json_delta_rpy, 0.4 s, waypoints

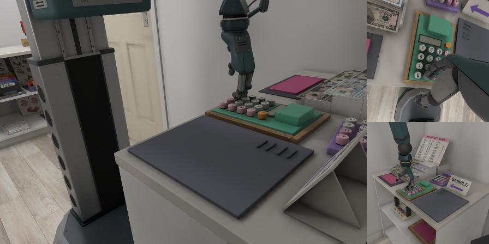R 453 204 845, -51 32 -80, 68 -42 -60, 55, tips 15 12 125, 21 81 125, 4 82 125. Camera 880 -347 1041, -70 59 -40, 67 74 -7

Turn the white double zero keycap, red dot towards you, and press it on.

{"arm": {"position": {"x": -4.2, "y": -6.0, "z": -1.2}, "rotation": {"roll": 0.0, "pitch": -0.1, "yaw": 19.7}, "grip": 0.59, "thumb": {"thumb_x": 0.0, "thumb_y": 0.1, "thumb_z": 0.0}, "index": {"index_x": 0.2, "index_y": 1.7, "index_z": 0.2}, "middle": {"middle_x": 0.4, "middle_y": 1.0, "middle_z": 0.1}}}
